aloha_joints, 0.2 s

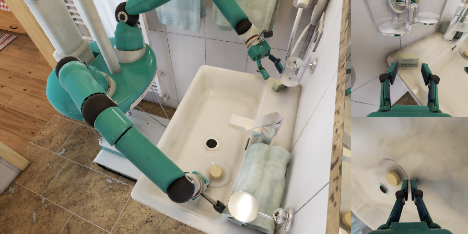R joints 24 62 51 10 64 -12, 622 -328 29, 10 46 -88, -27 -84 -47, 6. L joints 12 55 80 92 35 41, 734 149 144, 70 -61 -37, -66 -75 0, 58. Torso joints 493. Camera 736 -598 797, -34 51 -79, 90 41 -12
[0.202, 0.957, 1.395, 1.603, 0.617, 0.716, 0.61, 0.416, 1.089, 0.898, 0.174, 1.118, -0.204, 0.06, 0.493]

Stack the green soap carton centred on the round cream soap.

[0.200, 0.961, 1.389, 1.606, 0.613, 0.716, 0.61, 0.417, 1.090, 0.899, 0.172, 1.114, -0.205, 0.00, 0.492]
